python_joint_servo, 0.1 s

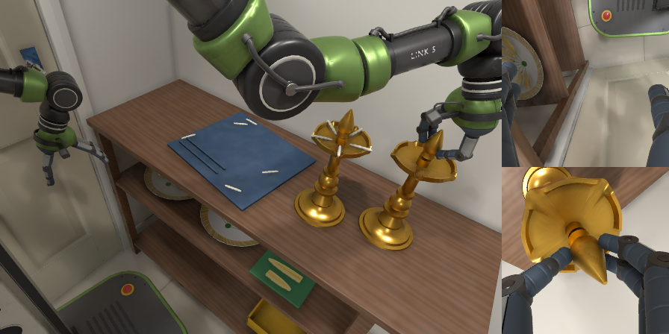R joints 24 36 66 -21 -92 -91, 663 -479 1104, 28 23 -93, 34 88 32, 25, tips 0 -21 145, 12 21 147, -12 21 147. L joints -10 -35 100 0 -95 0, 159 205 842, 17 -3 -98, -97 17 -17, 126, tips 0 75 145, 12 -74 147, -12 -74 147. Torso joints 839. Base. Camera 31 -569 1466, 55 51 -67, 72 -69 7
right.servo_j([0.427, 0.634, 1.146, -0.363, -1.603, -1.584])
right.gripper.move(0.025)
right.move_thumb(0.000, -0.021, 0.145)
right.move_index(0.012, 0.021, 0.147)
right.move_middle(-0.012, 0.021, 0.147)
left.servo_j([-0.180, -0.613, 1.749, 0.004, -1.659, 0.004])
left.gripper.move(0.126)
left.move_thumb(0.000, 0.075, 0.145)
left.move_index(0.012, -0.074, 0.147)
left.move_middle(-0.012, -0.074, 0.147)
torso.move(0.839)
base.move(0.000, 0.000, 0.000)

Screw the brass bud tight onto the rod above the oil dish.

right.servo_j([0.428, 0.612, 1.177, -0.283, -1.812, -0.990])
right.gripper.move(0.011)
right.move_thumb(0.000, -0.010, 0.142)
right.move_index(0.012, 0.014, 0.144)
right.move_middle(-0.012, 0.009, 0.143)
left.servo_j([-0.177, -0.611, 1.748, 0.002, -1.661, 0.000])
base.move(0.000, 0.000, 0.001)
